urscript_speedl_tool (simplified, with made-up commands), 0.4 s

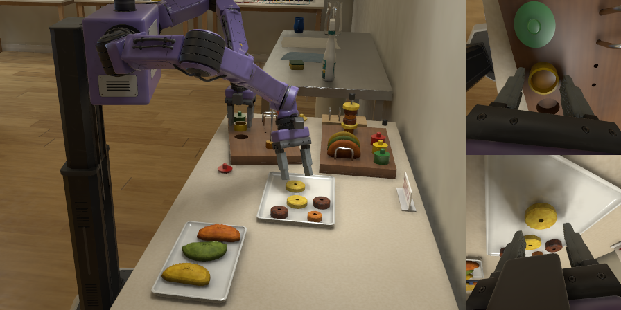R 177 596 1296, 17 91 -39, 92 0 40, 61. L 29 593 1709, 1 100 3, 96 0 -28, 56. Base. Camera 649, 0 39 92, 100 -1 0

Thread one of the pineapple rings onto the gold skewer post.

right: speedl(in_tool([0.022, -0.002, 0.048, 0.00, 0.00, 0.00]), a=5)
right: rq_move(99)
left: speedl(in_tool([0.099, -0.014, -0.143, 0.00, 0.00, 0.00]), a=5)
left: rq_move(103)
set_base([0.000, 0.000, 0.000])
